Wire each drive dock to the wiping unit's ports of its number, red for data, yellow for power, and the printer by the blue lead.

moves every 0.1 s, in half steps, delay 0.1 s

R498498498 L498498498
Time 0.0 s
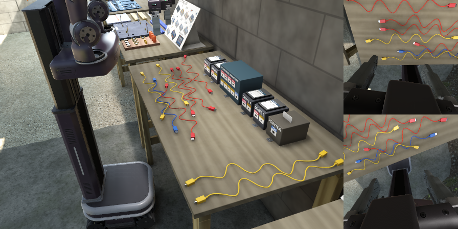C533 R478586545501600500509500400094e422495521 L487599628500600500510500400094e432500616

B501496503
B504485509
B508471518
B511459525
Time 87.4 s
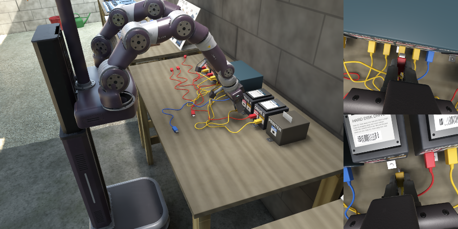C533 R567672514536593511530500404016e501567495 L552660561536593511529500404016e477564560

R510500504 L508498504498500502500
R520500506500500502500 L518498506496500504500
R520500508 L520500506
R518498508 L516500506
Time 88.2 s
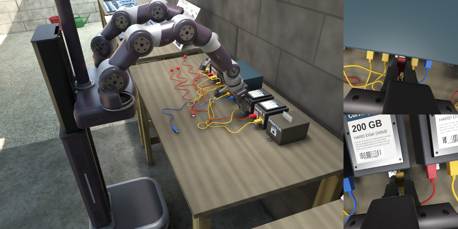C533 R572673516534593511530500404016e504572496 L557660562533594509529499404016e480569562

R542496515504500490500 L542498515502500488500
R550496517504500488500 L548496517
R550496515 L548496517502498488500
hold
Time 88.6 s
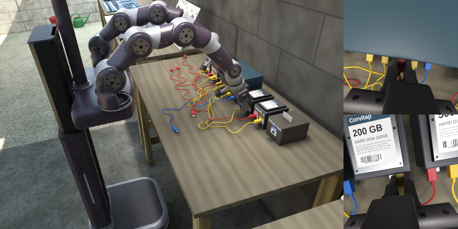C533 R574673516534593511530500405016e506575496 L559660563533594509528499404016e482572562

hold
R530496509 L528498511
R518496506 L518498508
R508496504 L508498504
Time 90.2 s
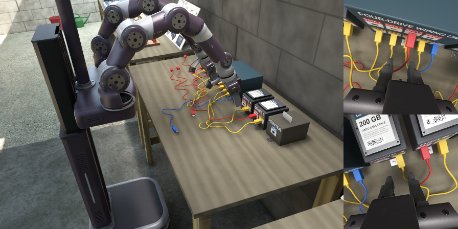C533 R563663516534594504512500401032e496561497 L543657562537592514536499407032e470558560

R458496507498536516500 L453478563500466502500
R460498509500536514500 L459488573500466502500
R460498509502536514500 L461494577500466502500
R458498509502536512500 L461500579500466502500
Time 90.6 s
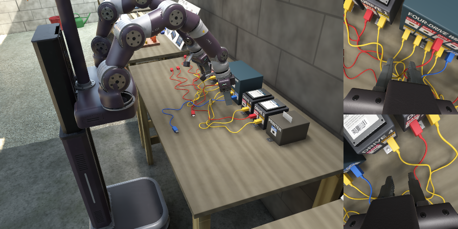C533 R554663517524597497485500401032e494559500 L534653574533592522558499418032e464553564

R458498509502536510500 L463502579502466502500
R458500509502536508500 L461506579502466500500
R458500509502536506500 L463510579500468500500
R458498509502538504500 L461514579500468502500
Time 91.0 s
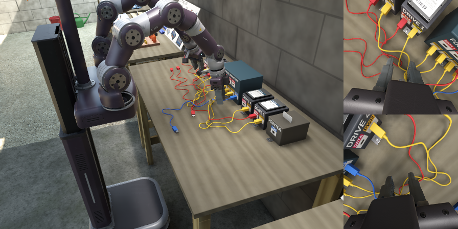C533 R546663520515599493459500409032e491558502 L526654591525592529576499435032e461552571

R458498509500538502500 L463518579500466500500
R458498509500538500500 L463520577502466500500
R458498507498538498500 L463522577502468500500
R458500507498536498500 L463522577500468500500
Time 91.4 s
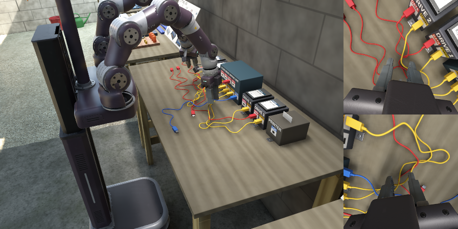C533 R537663522511599490435500424032e488556504 L518658609517592534590500456032e461554578

R458502509498536498500 L463522577500468500500
R458504509494538498500 L463520579502466500500
R460504507492538496500 L463520577502466500500
R462508507492536494500 L463518577500468500500
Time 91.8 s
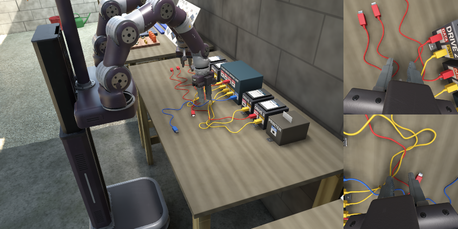C533 R528663524510598485416500446032e484555507 L511663626508593537598500479032e462559587

R460510507490536496500 L465516579500468500500
R460512507488534496500 L465514577502468500500
R462514507486534496500 L463512577502468500500
R464514507484534496500 L465510571502470500500
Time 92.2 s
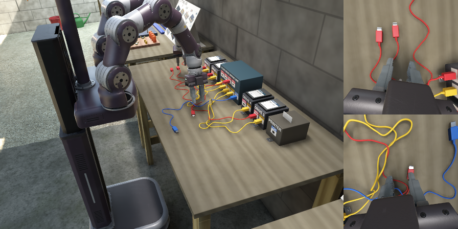C533 R520666526508597475405500470032e481557512 L504667642499593537600500503032e462564596

R464512505486530496500 L471508563502472500500
R472508503490522498500 L479506546500480500500
R480506500492516500500 L485502530500486500500
L492500512
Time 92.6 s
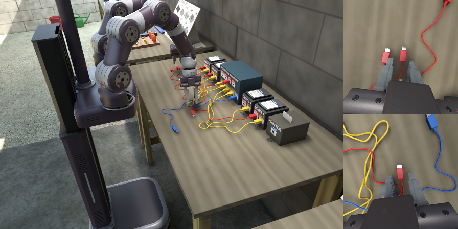C533 R513669528504593464400500491032e480561517 L498670656492593536597500523032e462569605

R498500498500502500500 L498498502502498500500
hold
hold
hold
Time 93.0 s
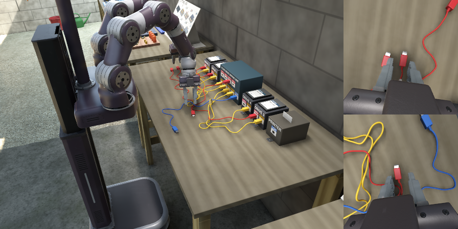C533 R512669528502593462400500495032e480562518 L497670658490593536597500526032e462570606

R498498498 L498498498
R498498496 L498498496
R498498494 L498496494
hold
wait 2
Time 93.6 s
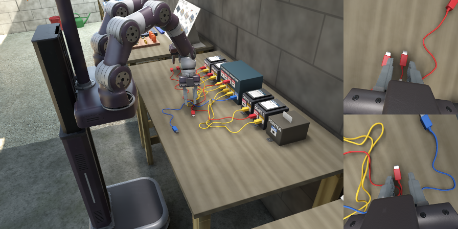C533 R512669527502593463400500495032e480562518 L497670658491593536597500526032e462569605

R506514496 L504512502
R512530492500502500500 L508528506500502500500
R514538492 L508538508
R510540492 L506538506
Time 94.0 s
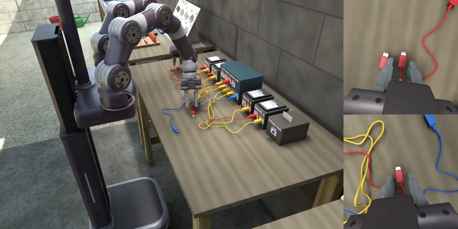C533 R514673527501593462400500496032e482565519 L498674659490593536597500525032e463572607

R504534494 L502532502
R500526496502500498492 L500522498502500500492
R498514498 L498512496
hold
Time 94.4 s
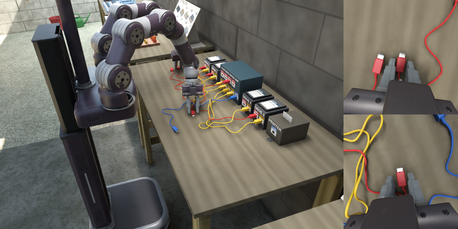C533 R515680526502593462400500496024e484570520 L499681660490593536597500525024e465578608

R498500498 L500498498
hold
R500500498500500500476 L498498498500500500476
R500498498 L498498498
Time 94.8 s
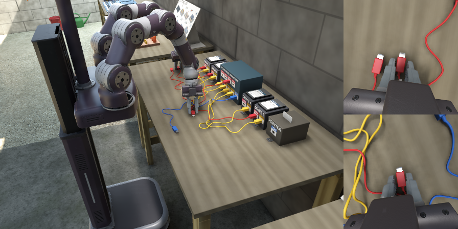C533 R515681526502593463400500496016e484571520 L499681660490593537597500525016e465579608

hold
hold
R502486498500498500500 L500488496500502500500
R506464496500492500500 L504470492500506500500
R514442496504484502500 L508448482498514498500
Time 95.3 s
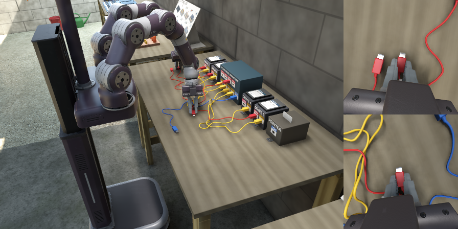C533 R515680526502593463400500495016e484570520 L499681659490593536597500524016e465578608

R522430496510474502500 L511432470492522498500
R526430494512468502500 L515424464488526498500
R528436493514468504500 L517428460484526500500
R528440497514468506500 L519436458482528500500
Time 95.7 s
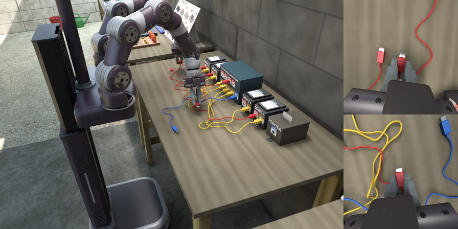C533 R519666525508595469403500477016e481559514 L501668654497594533599499510016e462567604

R528444497514466506500 L521438458482530500500
R526452498514464506500 L521442454484530500500
R526462496512464508500 L521450446486530502500
R528472495510464506500 L525460440488532502500
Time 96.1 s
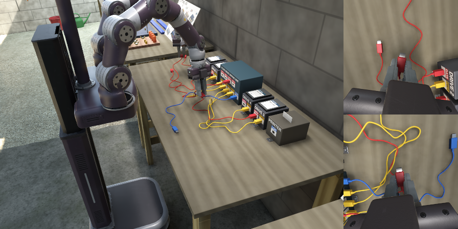C533 R526655525510598482412500453016e479550506 L506655645503598522599500489016e459557600

R530482495508464504500 L531470433490532502500
R528492495504464504500 L533478427492532502500
R528500497502462504500 L533486423494534502500
R528506495502462502500 L535492421494534502500
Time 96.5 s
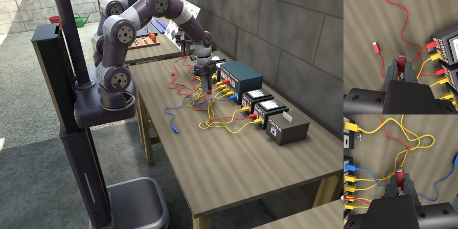C533 R532651524510599490427500431016e481549502 L512648632505599515594500466016e459553594

R528510495502464500500 L535498419496534502500
R528512495502464500500 L535500419498532500500
R528514495500462498500 L535502421500532498500
R528516495500462496500 L535504423502534496500
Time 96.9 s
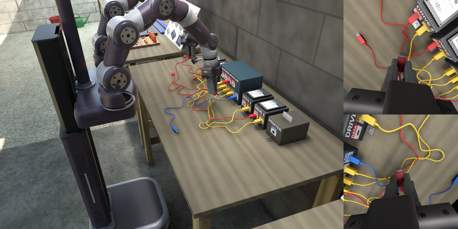C533 R538653524511599493449500414016e485552502 L519648615507599511583500444016e462552587

R528516495500464494500 L531506427504534496500
R528518495498464492500 L529508431506532494500
R526522498498464490500 L527510435506530492500
R526524498498464488500 L527512437506530490500
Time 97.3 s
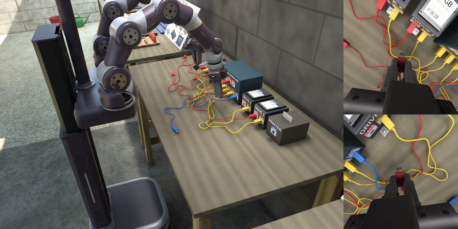C533 R545657523516599496475500403016e489555502 L527649599513598512566501425016e464552579

R526524498500466486500 L529512439506530488500
R530526497500466486500 L533514447508530486500
R534530499502466484500 L539520453506528486500
R542532503502466484500 L545524465504526488500
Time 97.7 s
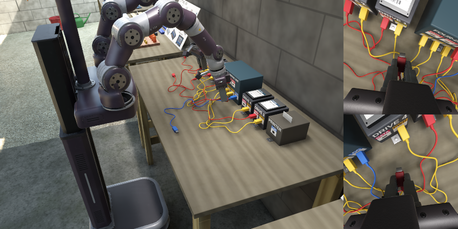C533 R551663522525597500501500400016e492559501 L533653587524596513548500412016e466554573

R550536507504468486500 L550528477504522488500
R548532507504474488500 L546526485504518490500
R536522507502482490500 L536520491504514492500
R520512504502490492500 L522510496502508494500
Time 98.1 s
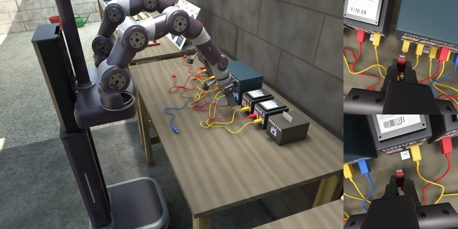C533 R562670524533594508524500403016e498566501 L543659581533594512533500405016e471560571

hold
L498498500
R498498500
hold
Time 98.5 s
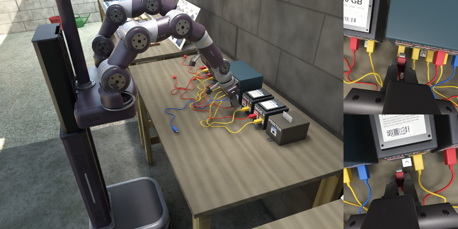C533 R564672524536593511529500404016e499568500 L546660580536593511529500404016e472562570

L500500500
hold
R498498502
hold
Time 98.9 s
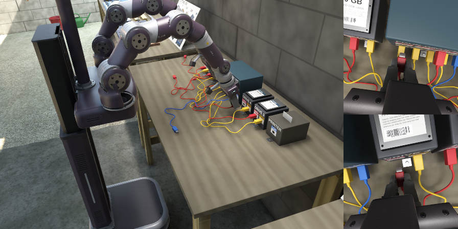C533 R565672524536593511529500404016e499568500 L547660580536593511529500404016e473562570

hold
hold
R508498504500498500500 L508498504500500498500
R518498508500496500500 L516500506
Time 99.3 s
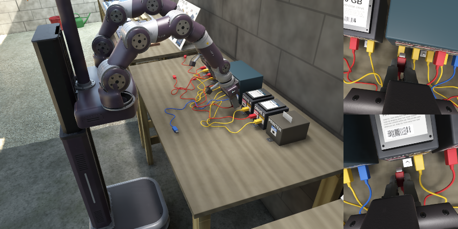C533 R565672524536593511529500404016e499568501 L547660580536593511529500404016e473562570

R520498508 L518500506
R518498506 L516500506
R516496506 L516496506
R516498506 L516496506500500498500
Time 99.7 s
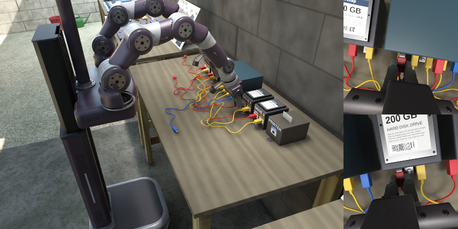C533 R569672526535593511530500405016e501571501 L551661581536593511529500404016e475564571

R524498508502500494500 L524496508502500494500
R534498511504500492500 L534496509502500492500
R544496513504500490500 L542496513502500490500
R550496517504500488500 L548496515504500488500
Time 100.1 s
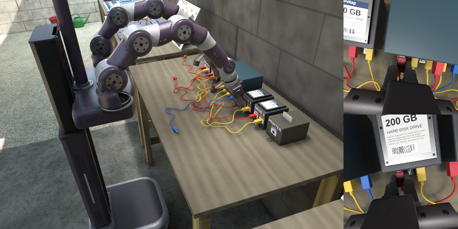C533 R570672526535593511530500405016e503573501 L552661582536593511529500404016e477567572

R550496517 L548496515
hold
L540496511502500488500
hold
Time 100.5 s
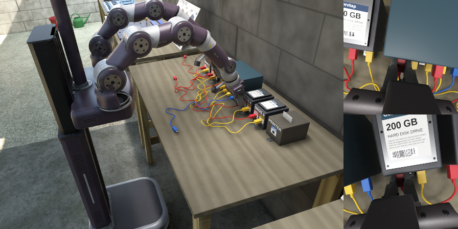C533 R571672526536593511530500405016e504575502 L553661582536592512529500404016e478569572

hold
hold
hold
R532496511 L530496509
R520498508 L518496506
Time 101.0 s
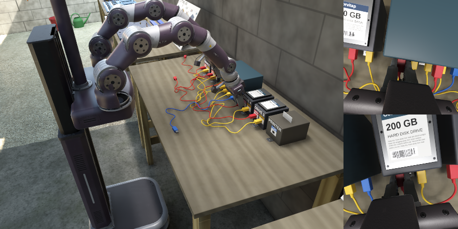C533 R571672526536593511530500405016e504575502 L553661582536592511529500404016e478569572

R510498504 L510498502
R502498502502500492510 L502498500502500492510
R502498502502498494508 L502498500502500494508
hold
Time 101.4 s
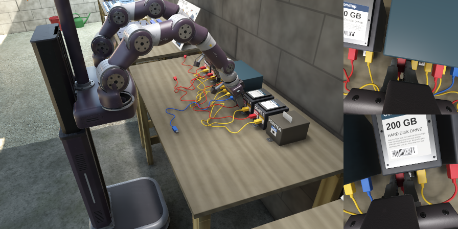C533 R571672526539591512530500405021e502572501 L553661582539591512530500404025e476566572

R496496498
R494490496 L492490496
R484474494500502500500 L484474496
R472460493500506500500 L472458499500496500500
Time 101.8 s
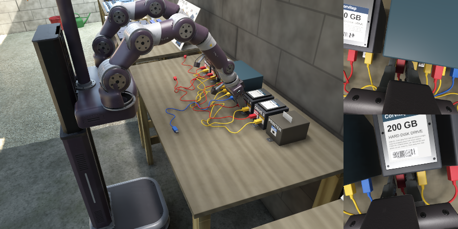C533 R571672526540591513531500405024e502571501 L553661582540591513529500404024e475565571

R454454483500518500500 L446456507500482500500
R438462475500530500508 L428464519500470500508
R429476471498536502500 L426476527500464500500
R427488471498538504500 L435490533500462502500
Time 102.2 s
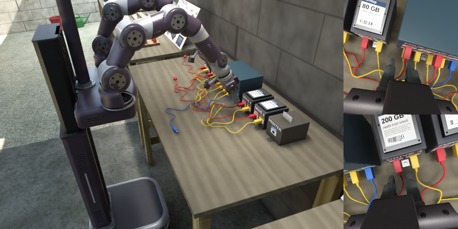C533 R562664523541591508518500402032e493562500 L543652583539590517540500409032e467556570

R427496471498540504500 L445500535500460502500
R427502471500540504500 L449504537500460502500
R427504471500538504500 L449506535500462502500
R427504471500538506500 L449506535498462502500
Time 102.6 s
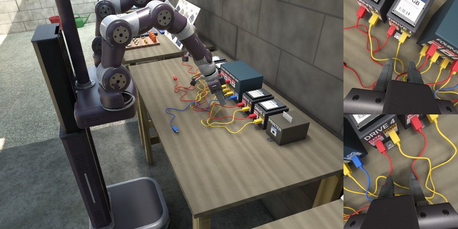C533 R547663517540592496490501401032e482558498 L531652591532591527565500424032e460554571

R425506469500540506500 L449508537498462502500
R427506471500538504500 L449512535500464502500
R425508469500538504500 L451512535500462502500e494502510
R425508469500540506500 L449514535500462502500e498500512
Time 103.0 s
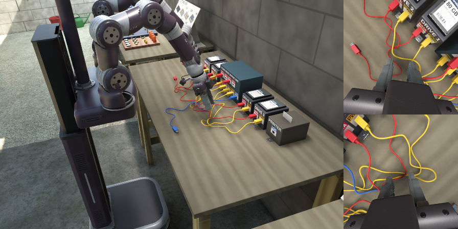C533 R532664511535593487463501407032e473557497 L520654599523591533583500445032e457554573

R425510469500540506500 L449516535500462500500
R427510471502538504500e482490500 L451518535500462500500e498506506
R427510471502538504500 L451520535498462500500
R425508471502540504500 L449522535498464500500
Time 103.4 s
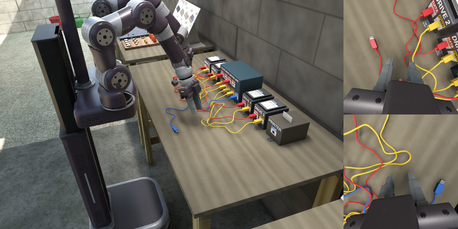C533 R516666505527594479438501422032e467555495 L510658607512592538596500471032e456554576

R425508471502540504500 L449528533498464502500
R427506471502538504500 L449530533500462500500
R429506473502536504500 L451532533500464500500
R436506475502534502500 L457528531500468500500
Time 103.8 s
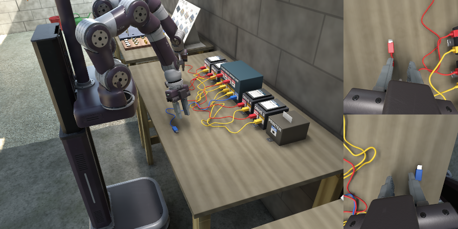C533 R501668500519595475418501442032e462554493 L499664614501592538600500499032e456557580

R450506481502526502500 L466522521500474500500
R466504487502518502500 L476516514500482500500
R484500492500510502500
L496500500
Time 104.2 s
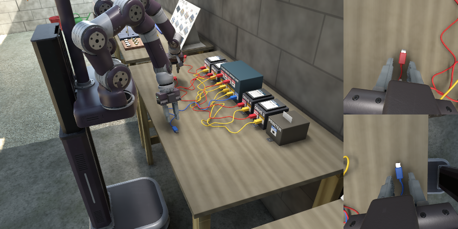C533 R490669496512596474409501460032e459552492 L492669620493593537598500518032e457561584

hold
hold
R504514500e518506512 L504512504
R510530500e536516523 L508528508500502500500
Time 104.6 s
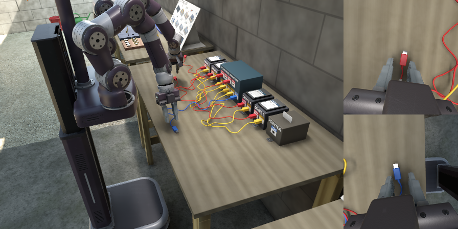C533 R489669495511596473408500461032e459552492 L491670620493593537598500519032e457561584

R514540500500502500500e543524527 L508538508
R512540500e534528519 L508538508e510518504
R506534500 L504532504
R500526500502500498492 L498526500500502498492
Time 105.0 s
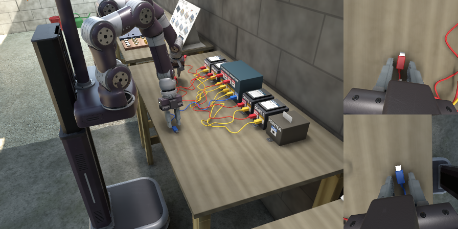C533 R492677496510596472408499462032e467557497 L493677622493593537598500518032e460567586

R498514498 L498514498
L498504498500500500500
R500500500
hold
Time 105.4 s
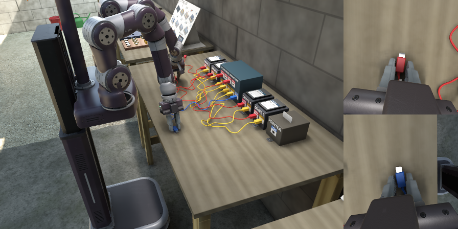C533 R492681495511596473407500462024e468560498 L494681622494593537598500517024e462570587

hold
R498498498500500500476 L498498498500500500476
hold
hold
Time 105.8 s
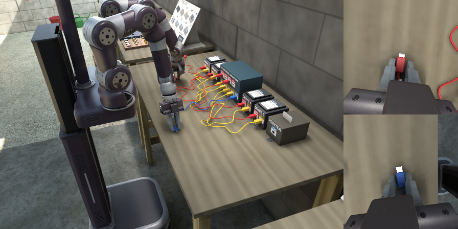C533 R493681496511596473408500462016e468561498 L494681622493593537598500517024e462570587

L498498500
R500496500 L500496500
R506478496500494500500 L504478494500504500500
R516456492500488500500 L510456488500510500500
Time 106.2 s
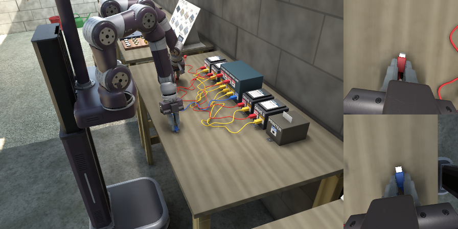C533 R493681496511596473408500461016e468560498 L494681622493593537599500517016e462570587

R528432485500482500500 L518432476500520500500
R542418481500474500500 L525418466500528500500
R550414481500466500500 L529414457500532500500
R556416481498464500500 L533416453500534500500
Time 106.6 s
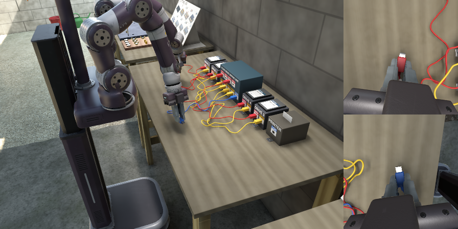C533 R500665492516596476415500447016e465550492 L498666616500593538600500500016e458560582

R560426481498464500500 L537426449500534500500
R564438479500464500500 L539440445498536500500
R570456477500464500500 L543456439498536502500
R576470475498464498500 L549466433500536502500
